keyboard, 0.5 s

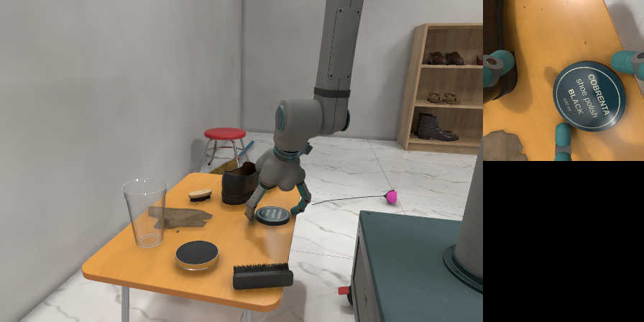R 80 371 809, -13 89 45, 25 47 -85, 117, tips 0 -70 179, 59 34 179, -59 33 179. Camera 705, 0 30 95, 100 -1 0

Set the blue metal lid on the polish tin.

> x23 index -4 -1 0 middle 3 -1 0
